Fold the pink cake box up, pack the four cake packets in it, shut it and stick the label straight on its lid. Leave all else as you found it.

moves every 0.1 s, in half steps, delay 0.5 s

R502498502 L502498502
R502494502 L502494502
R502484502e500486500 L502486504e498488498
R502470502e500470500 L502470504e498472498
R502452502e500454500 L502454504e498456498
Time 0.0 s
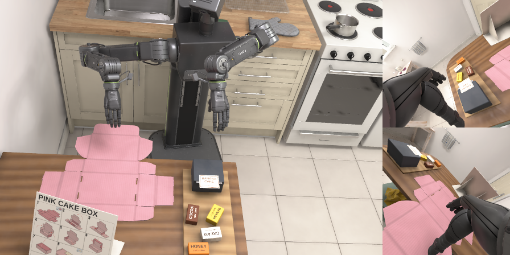C546 R455792536500600500521500402080t513490603i518589604m503590605r489590602l476588586e415780618 L547758508500600500479500598080t513510603i518411604m503410605r489410602l476412586e595716588

R502438504e500444498 L502438504e496448500
R502432504e500442496 L502432502e496446500
R502434502e500442496 L502434502e496444500
R502436502e500442498 L502436502e496444498
R502440502e500440500 L502440504e498444498
R502442502e500442500 L502442504e498444498
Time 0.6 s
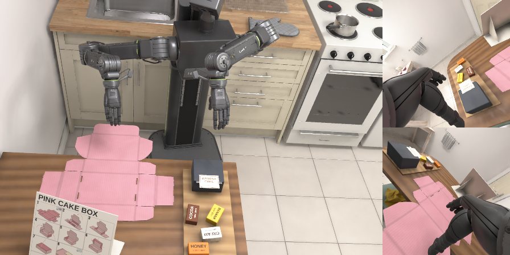C546 R455789536500600500521500402080t513490603i518589604m503590605r489590602l476588586e415776617 L547756508500600500479500598080t513510603i518411604m503410605r489410602l476412586e595713588

R502440504e500442500 L502442504e498444498
R502438502e500442500 L502440502e498444498
R502438504e500440500 L502438502e496444498
R502442502e500442500 L502442502e498444498
R502444502e500442502 L502444504e498444498
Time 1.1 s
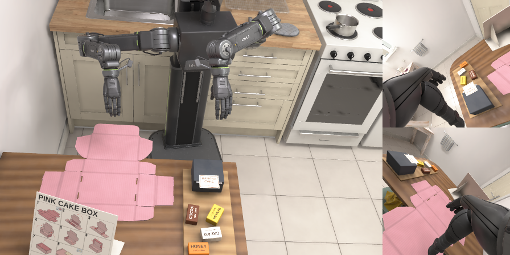C546 R455776536500600500521500402080t513490603i518589604m503590605r489590602l476588586e415764617 L547743508500600500479500598080t513510603i518411604m503410605r489410602l476412586e594701588

R502448502e500444504 L502450504e500444498
R502460504e500452506 L504460504e500452498
R502476504
L502488502
hold
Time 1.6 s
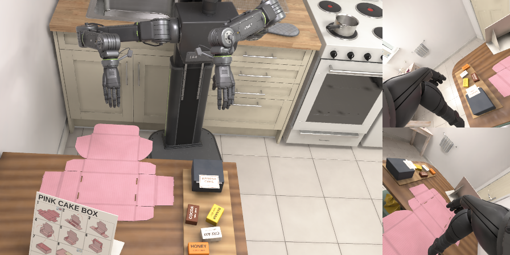C546 R455763536500600500521500402080t513490603i518589604m503590605r489590602l476588586e415752617 L547730508500600500479500598080t513510603i518411604m503410605r489410602l476412586e594689588

hold
hold
R502496502
hold
L504498504
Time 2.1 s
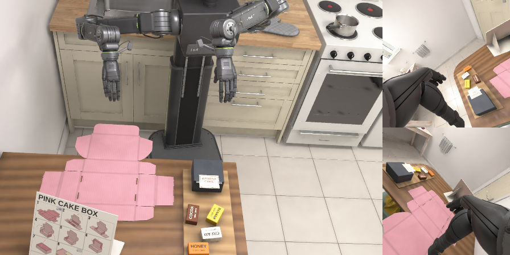C546 R455756536500600500521500402080t513490603i518589604m503590605r489590602l476588586e416744618 L547723508500600500479500598080t513510603i518411604m503410605r489410602l476412586e595681587

Li501500500r500506501l500501500
Lm501500500r500528499l501515506
L502498504i502500500r501552479l504541500
Lm502500500r502548457l506553479
Lr500527459l504538462
Lr500505475l501515465
Lr501500491l500500483
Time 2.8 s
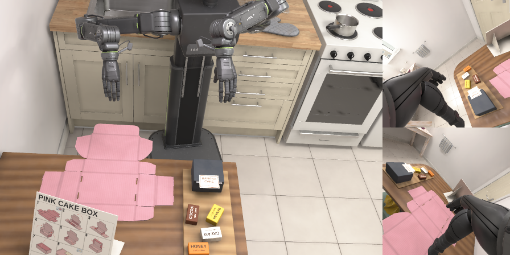C546 R455756536500600500521500402080t513490603i518589604m503590605r489590602l476588586e415744617 L547723508500600500479500598080t513510603i518411604m503410605r489411602l476413586e595681587

Lr500500496l500500494
R500500504 Lr501500498l501500498
R492512506498502502500
R478534507496504502500
R461568512494508502500e509554547
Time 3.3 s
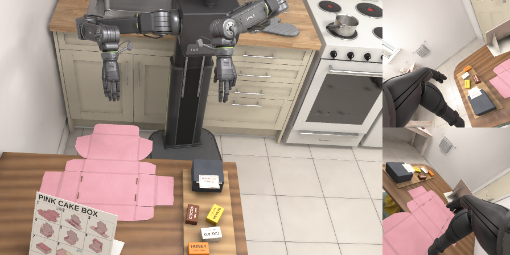C546 R455756536500600500521500402080t513490603i518589604m503590605r489590602l476588586e415744617 L547723508500600500479500598080t513511603i520411604m505410605r491466560l482468557e595681588

R453604519492508504500e520586565
R458636528490508503500e537616580
R482662533488504501500e559636588
R520676535484500499500e585652587
R568676532480492495500e612660581
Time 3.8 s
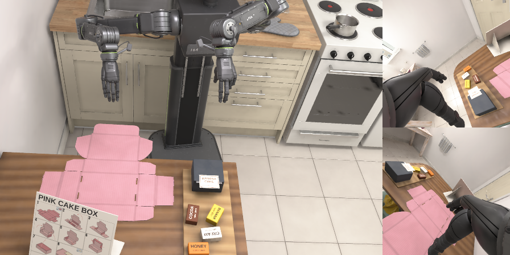C546 R454757536500600500520500402080t513490603i518589604m503590605r489590602l476588586e416745619 L547723508500600500479500598080t513511603i520411604m505410605r492466556l482468551e595681588

R615658523476486493500e634656566
R654626511473482490500e649644549
R674586500469482488500e652622531
R673548492469482488500e643598518
R653516489471484488500e624572509
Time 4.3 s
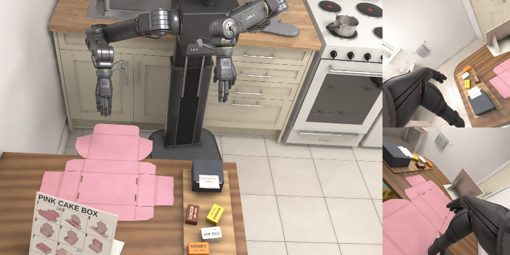C546 R447785541499600493515493401080t513490603i518589604m503590605r489590602l476588586e424767635 L547723508500600500479500598080t513511603i520411604m505410605r492466556l482468551e595681587

R617498491477488491500e592548501
R572494494484492493500
hold
hold
R502498502498500500500
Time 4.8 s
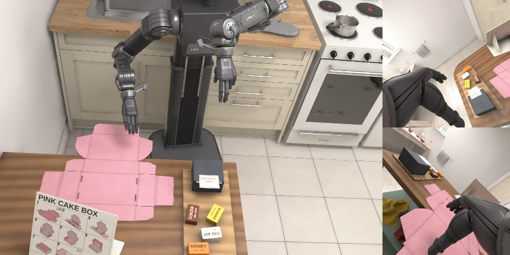C546 R475810542506597475525474407080t513490603i518589604m503590605r489590602l476588586e452795644 L547723508500600500479500598080t513511603i520411604m505410605r492466556l482468551e595681587

hold
hold
hold
L502504502
L502518502502504498500
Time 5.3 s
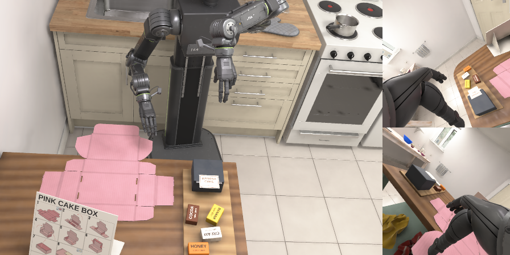C546 R490810540512593465528463412080t513490603i518589604m503590605r489590602l476588586e464802645 L547723508500600500479500598080t513511603i520411604m505410605r492466556l482468551e594681587

L504542502504508494500e509522480
L504570502508512492500e518538469
L504598502513516489500e525556457
L502624506515522487500e529572448
L497646514515528487500e533590442
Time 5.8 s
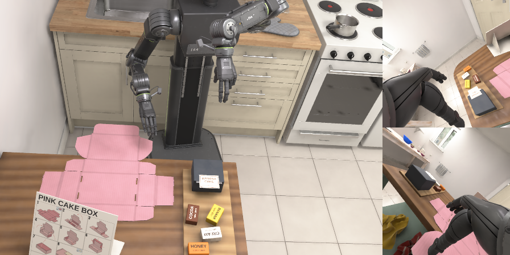C546 R490810540511593464528462412080t513490603i518589604m503590605r489590602l476588586e464801645 L547723508500600500479500598080t513511603i520411604m505410605r492466556l482468551e594681587

L491662523515534487500e539608442
L484672533513540491500e545628445
L477676545510544495500e545648449
L469676556506544498500e544666459
L464668566502544504500e546684473
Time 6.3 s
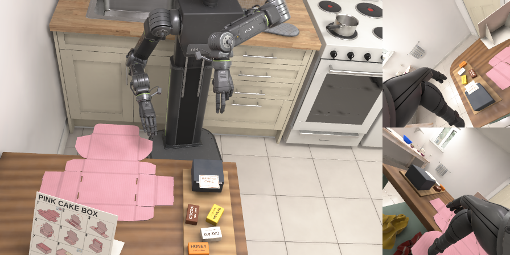C546 R490810540511593464528462412080t513490603i518589604m503590605r489590602l476588586e464801645 L547735508505600505486496599080t513511603i520411604m505410605r492466556l482468551e598688581

L458656576495542512500e543696490
L457638580491538518500e543702513
L461618582485530523500e540702534
L469598582481522525500e537702558
L479578579474512529500e531696580
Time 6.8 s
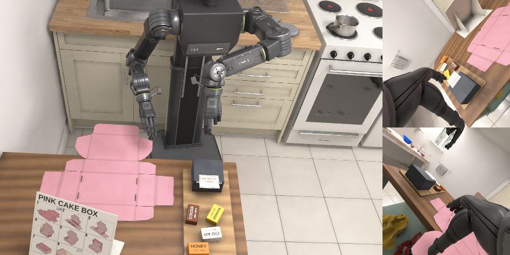C546 R490810540511593464528463412080t513490603i518589604m503590605r489590602l476588586e464801645 L544772515516598512514486598080t513511603i520411604m505410605r492466556l482468551e606714570

L494560574472502528500e526684600
L512544567470490526500e521670617
L528532562471482522500e517650629
L545522557473476516500e512630637
L559516554475472513500e510608639
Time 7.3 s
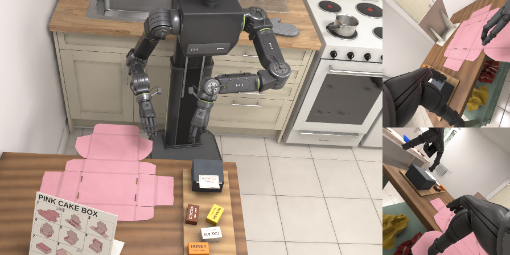C546 R490810540512593464528463412080t513490603i518589604m503590605r489590602l476588586e464801645 L536799530507600502539495592080t513511603i520411604m505410605r492466556l482468551e615753573

L569512550478468507500e508590637
L575508548478466503500e506570631
L576504544480468499500e503554618
L572502540484470497500e502540604
L564500536488474495500e501528588
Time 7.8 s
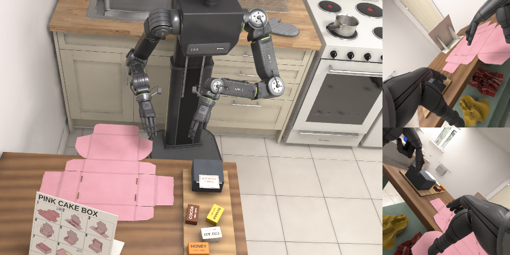C546 R490810540512593464528462412080t513490603i518589604m503590605r489590602l476588586e464801645 L537808542490598483533519592080t513511603i520411604m505410605r492466556l482468551e620787595

L552500529490480495500e500518570
L537500522494486496500e499512550
L521500513496492496500
hold
L504498502
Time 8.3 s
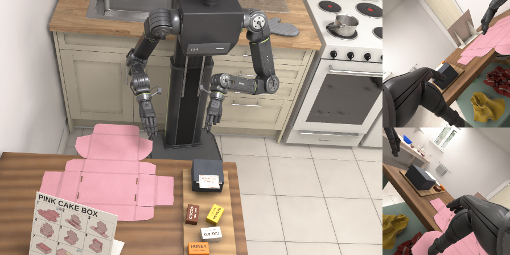C546 R490810540512593464528462412080t513490603i518589604m503590605r489590602l476588586e464802645 L551810551492594467512533593080t513511603i520411604m506410605r492466556l482468551e621801621

hold
hold
hold
hold
L500498504
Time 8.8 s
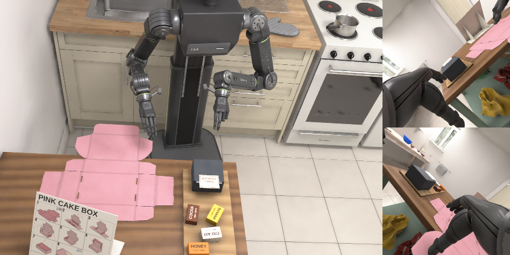C546 R490810540511593464528462412080t513490603i518589604m503590605r489590602l476588586e464802645 L559810555498593463504537593080t513511603i520411604m505410605r492466556l482468551e622804631

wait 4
B503496498
B508487495
B515476490
B521466485
B526457481
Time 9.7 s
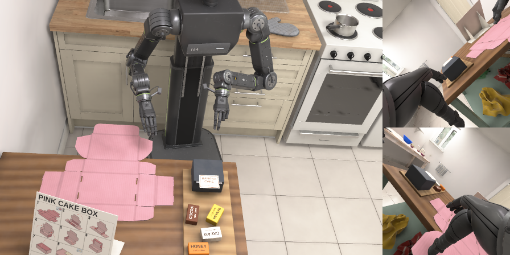C546 R490810540511593464528462412080t513490603i518589604m503590605r489590602l476588586e464802645 L559810555499593463504537593080t513511603i520411604m505410605r492466556l482468551e622804631

B530450479
B534445477
B535443475
B535442475
B534444476
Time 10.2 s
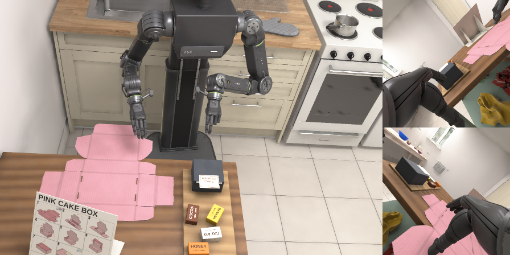C546 R481810535510593464526462411080t513490603i518589604m503590605r489590602l476588586e457802640 L550809548497593463506538592080t513511603i520411604m505410605r492466556l482468551e614804622

L502498504 B532448478
B528454480
B523462483
B517473488
B510484493
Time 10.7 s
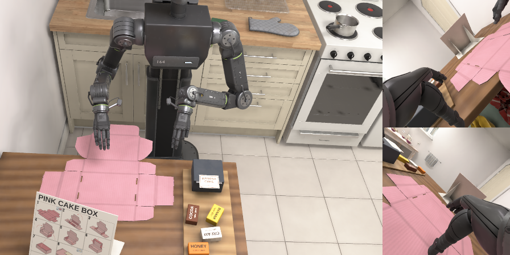C546 R443810516507593463518463409080t513490603i518589604m503590605r489590602l476588586e432802625 L513810523494593463515537592080t513511603i520411604m505410605r492466556l482468551e587804594

hold
hold
hold
hold
hold
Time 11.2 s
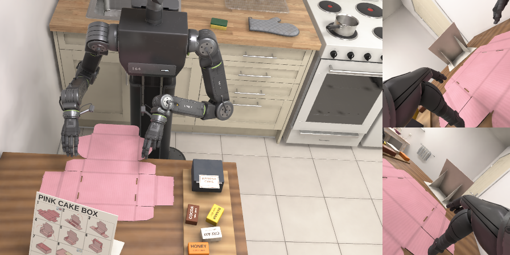C546 R417810506505593463512463408080t513490603i518589604m503590605r489590602l476588586e412802615 L488810509492593464521537591080t513511603i520411604m505410605r492466556l482468551e564804574

R496526500t500504501i500496501m500496500r500496500l500497502 L494524498t500496501i500507501m500504500e490510527
R498550500i500495501m500495500r500495500 L492550500t500495501i500508501m500505500e477518553
R498570500i500494501m500495500r500495500l500497502 L492572500t500496501m500505500e470522568
R498576500t500506500i500495500m500495500r500495500l500496502 L490578499t500495500m500505500e477516555
R496574498t500505501i500498500m500499500r500496500 L490576497t500494501i500502500m500502500r500500499l500500499e486508537
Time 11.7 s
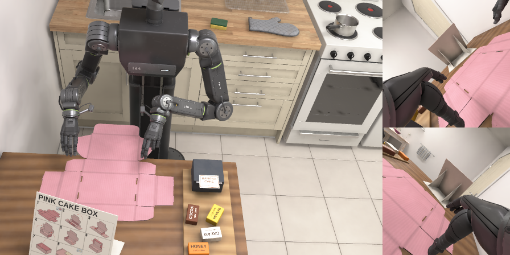C546 R417810506505593463512462408080t513490603i518589604m503590605r489590602l476588586e410802614 L488810509492593464521537590080t513511603i520411604m505410605r492466556l482468551e563804572

R496568498t500519502i500492501m500496500 L490570497t500483502i500508501m500507500r500500498l500500498e491504521
R498554500t500504500i500498500m500499500 L494556500t500497500i500502500m500502500r500500499l500500499e495502514
R500540502t500514500i500492501m500495500 L498542500t500503499i500498500e498502508
R500524502t500492498i500504499m500499500 L500524502r500500501l500500501e500500504
Rt500492499
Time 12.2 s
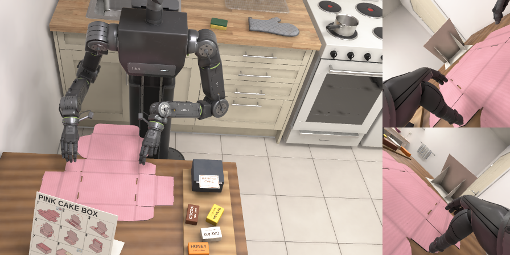C546 R416821506505593463512462408073t513496604i518581605m503583605r490583602l476583588e412801616 L486821508492593464521537591073t513504604i520419605m505417605r492466556l482468551e559807580

Rt500487499i500505499 Lt500508499
Rt501485499 Lt500511499
Rt501483498 Lt501513499
Rt501482498 Lt501514499
R504512498t501481497 L498512496t501515498
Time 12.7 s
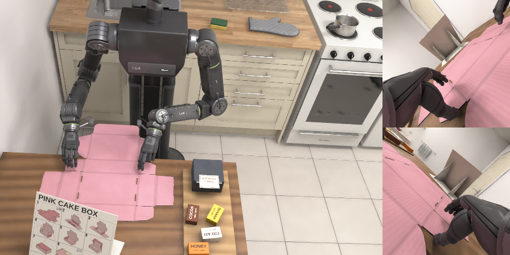C546 R416829506505593463512462408057t512509605i518577606m503580605r490581602l476582589e412801617 L485829508492593464521537590062t512494605i520420606m505420605r492466555l482468550e558807583

R512510497t501480497 L492510496t501517497
R518508495t501478496 L484508493t501518496
R524506495t503477495e512504499 L480506493498498500500t502518496
R520506501t506478495e502500504 L480504503t504517496
R512506509t509480494e489492511 L483502519t507516497
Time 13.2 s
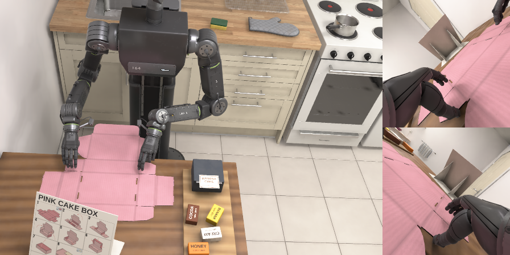C546 R416829505505593463512463408061t512507605i518580605m503580605r490581602l476582589e412801616 L485829508492593464521537591062t512495606i520420606m505420605r492466556l482468550e558807583

R499508514t511484495e483488517 L484502539t509514497
R493508520t511487496e483484521 L483502555t510511498
R491508523t509491497 L480510565t508507498
R489506525t507492497 L480518571t504498500
R487500523t505498499 L478522573t501494501
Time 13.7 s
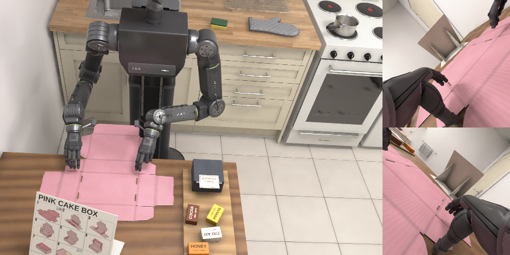C546 R419828504504593463513463408072t506496604i518580605m503580605r490581602l476582589e414802615 L482828507492593464520536591071t507503603i520420606m505420605r492466556l482468550e555808582

R489496519t503503500 L478516575t501493502
R489496517t501507501 L476508573t501493501e491498544
R491498514t500506501 L476502569t501494501
R491500512t498504501 L476502561t501494501
R494500508t498503501 L479500551t500496501
